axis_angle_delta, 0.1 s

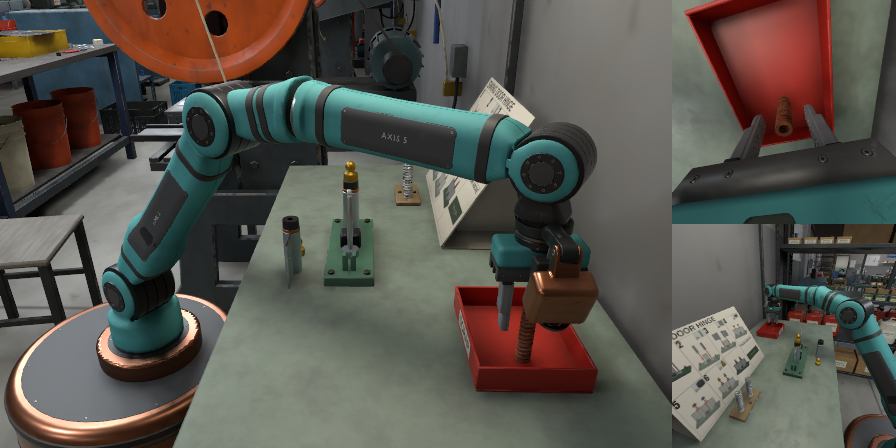R 839 -509 70, 0 0 -100, 100 -2 0, 55. Camera 609 -1116 498, -4 91 -42, 100 4 -2

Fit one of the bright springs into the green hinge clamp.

position: 0.0 0.1 2.0; rotation: -0.62 -0.78 0.06 0.1
